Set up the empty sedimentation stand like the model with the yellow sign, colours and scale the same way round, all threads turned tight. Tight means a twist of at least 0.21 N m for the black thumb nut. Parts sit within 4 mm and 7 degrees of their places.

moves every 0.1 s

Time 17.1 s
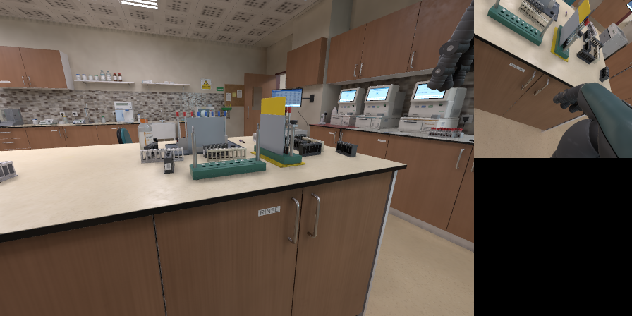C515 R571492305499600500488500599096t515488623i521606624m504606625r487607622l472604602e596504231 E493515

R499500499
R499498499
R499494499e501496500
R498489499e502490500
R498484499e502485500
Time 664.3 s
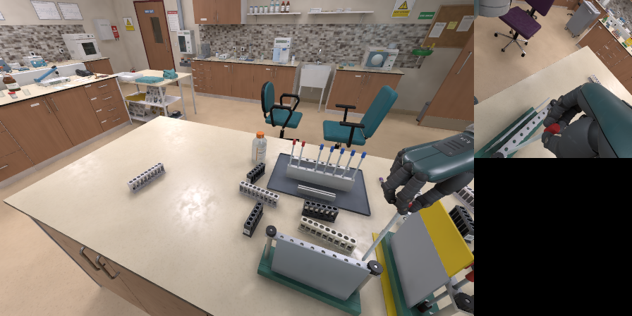C536 R577569307495600498400495502004t516540623i522559624m503558621r490540566l479539559e618566247 E471535

hold
hold
hold
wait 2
R498500500
R498500501
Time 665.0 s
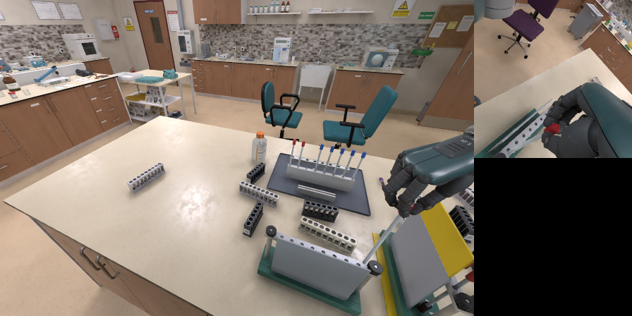C536 R577569307495600497400495501004t516540623i522559624m503558621r490540566l479539559e618567246 E471535

hold
R498500501
hold
hold
R495500500
R491501500
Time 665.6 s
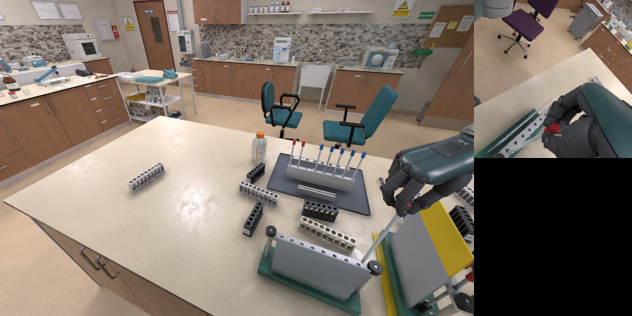C536 R576570307495600497400495501004t516540623i522559624m503558621r490540566l479539559e618566247 E471535

hold
hold
hold
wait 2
R498500500
R498502500
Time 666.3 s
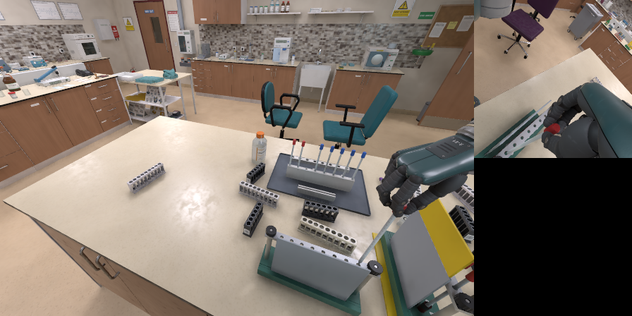C536 R575570307495600497400495501004t516540623i522559624m503558621r490540566l479539559e618566247 E471535

R498504500
R498505499
R498505499
R499505500
R499504500
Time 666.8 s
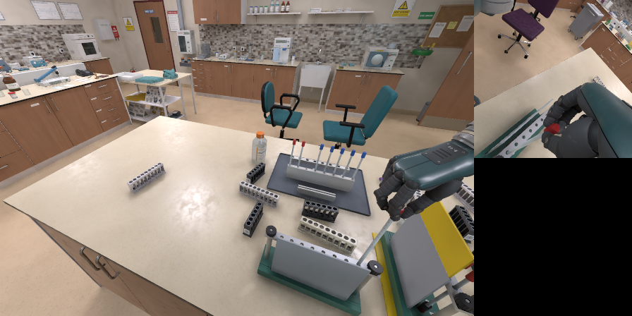C536 R575573307495600497400495501004t516540623i522559624m503558621r490540566l479539559e618567245 E471535

hold
R498500500
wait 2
R498513500
R499526500
R499535499
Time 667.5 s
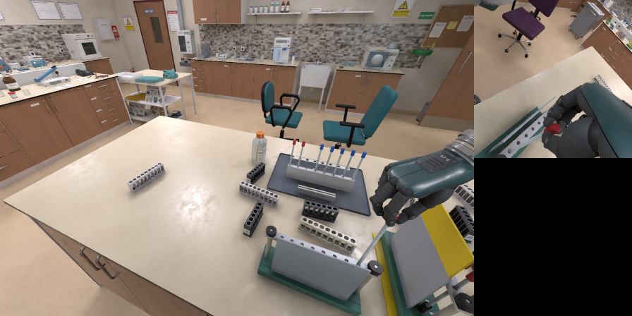C536 R575579308495600497400495501004t516540623i522559624m503558621r490540566l479539559e618568243 E471535

R499538499500500500500
R499540500e497512489
R499539501
R498536501
R498532500
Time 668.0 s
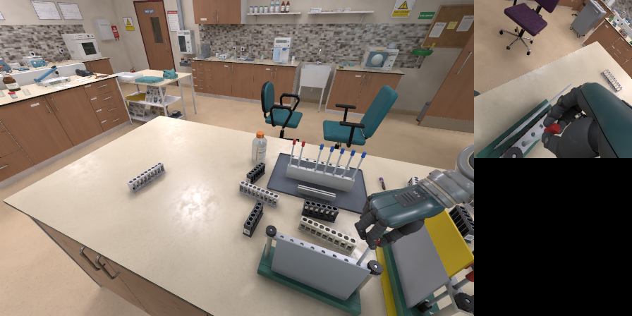C536 R575599308495600496400495501004t516540623i522559624m503558621r490540566l479539559e617573236 E471535

R499524499
R499516499
R498507500
R498502500
hold
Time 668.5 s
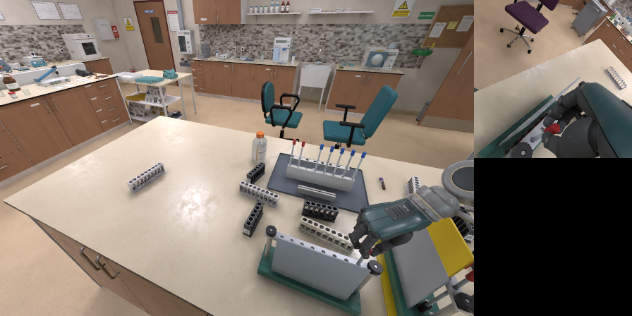C536 R574607307495600497400495501004t516540623i522559624m503558621r490540566l479539559e616574234 E471535

hold
hold
Re499509503
Re497519506
R499500500e496522507
Re497514505
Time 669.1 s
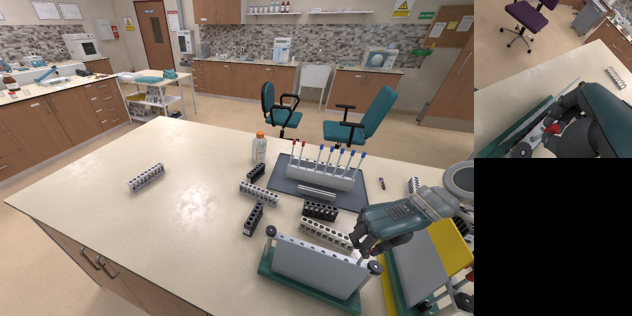C536 R575607308495600497400495501004t516540623i522559624m503558621r490540566l479539559e615580235 E471535

hold
hold
hold
Rt500505498i500497499m500497499
R499498500t500499500i500499500m500499500
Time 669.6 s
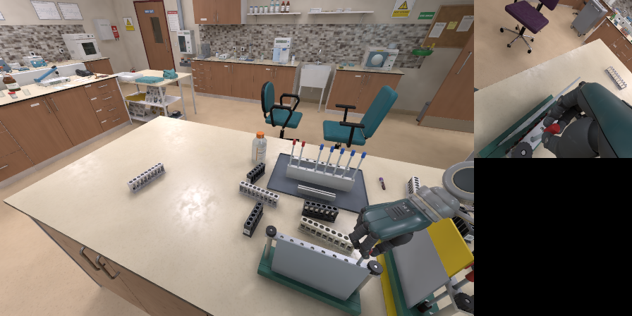C536 R575607307495600497400495501004t516540623i522559624m503558621r490540566l479539559e615581236 E471535

R498497500i500501500m500501500
R498496500t500499500i500502500m500502500
R498494500t500499500i500503500m500503500
R499490501499501500500t500497500i500503500m500503500
R499483507499506500500t500491501i500506501m501508502
